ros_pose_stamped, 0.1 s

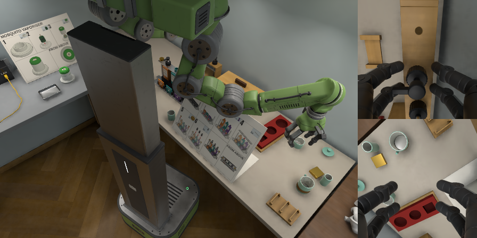R 228 -579 236, 0 0 -100, -65 76 0, 56, tips 18 -36 146, 18 36 147, -18 36 147, -18 -36 146. L 650 80 127, 0 0 -100, 96 -27 0, 39, tips 19 27 147, 18 -27 147, -18 -27 147, -18 27 147. Base. Camera -528 -538 1039, 54 38 -75, 57 -82 -1
right_pose: {position: {x: 0.2284, y: -0.5791, z: 0.2360}, orientation: {x: -0.347, y: 0.938, z: 0.001, w: 0.001}}
right_gripper: {position: 0.0561}
right_thumb: {thumb_x: 0.0183, thumb_y: -0.0360, thumb_z: 0.1463}
right_index: {index_x: 0.0184, index_y: 0.0361, index_z: 0.1466}
right_middle: {middle_x: -0.0184, middle_y: 0.0360, middle_z: 0.1465}
right_ring: {ring_x: -0.0184, ring_y: -0.0358, ring_z: 0.1464}
left_pose: {position: {x: 0.6496, y: 0.0805, z: 0.1267}, orientation: {x: -0.797, y: -0.604, z: -0.002, w: 0.001}}
left_gripper: {position: 0.0385}
left_thumb: {thumb_x: 0.0187, thumb_y: 0.0271, thumb_z: 0.1468}
left_index: {index_x: 0.0184, index_y: -0.0274, index_z: 0.1466}
left_middle: {middle_x: -0.0184, middle_y: -0.0271, middle_z: 0.1467}
left_ring: {ring_x: -0.0184, ring_y: 0.0273, ring_z: 0.1467}
base: {forward: 0.0000, left: 0.0000, turn_left: 0.000}

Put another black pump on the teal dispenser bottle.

right_pose: {position: {x: 0.2281, y: -0.5790, z: 0.2361}, orientation: {x: -0.347, y: 0.938, z: 0.001, w: 0.001}}
right_gripper: {position: 0.0569}
right_thumb: {thumb_x: 0.0183, thumb_y: -0.0365, thumb_z: 0.1462}
right_index: {index_x: 0.0184, index_y: 0.0364, index_z: 0.1466}
right_middle: {middle_x: -0.0184, middle_y: 0.0363, middle_z: 0.1466}
right_ring: {ring_x: -0.0184, ring_y: -0.0366, ring_z: 0.1464}
left_pose: {position: {x: 0.6491, y: 0.0803, z: 0.1245}, orientation: {x: -0.797, y: -0.604, z: -0.003, w: -0.001}}
left_gripper: {position: 0.0386}
left_thumb: {thumb_x: 0.0186, thumb_y: 0.0279, thumb_z: 0.1467}
left_index: {index_x: 0.0184, index_y: -0.0273, index_z: 0.1468}
left_middle: {middle_x: -0.0184, middle_y: -0.0274, middle_z: 0.1467}
left_ring: {ring_x: -0.0184, ring_y: 0.0278, ring_z: 0.1468}
base: {forward: 0.0001, left: 0.0000, turn_left: 0.000}
